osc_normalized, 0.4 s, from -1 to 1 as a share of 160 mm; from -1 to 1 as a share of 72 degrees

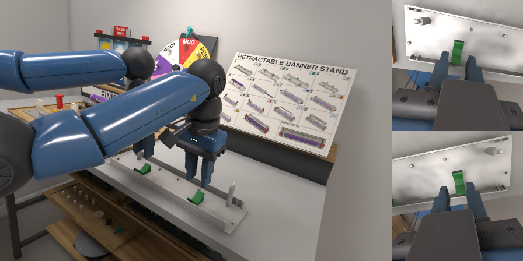R 516 -335 996, 18 0 -98, -2 -100 0, 30. L 520 -156 996, 18 0 -98, -3 -100 0, 30. Base. Camera 109 -544 1258, 82 47 -32, 54 -83 15

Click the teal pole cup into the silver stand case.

[0.192, 0.480, 0.114, 0.000, 0.003, 0.155, 0.19, -0.004, 0.300, 0.118, 0.000, 0.000, 0.000, 0.36, 0.000, 0.000, 0.000]
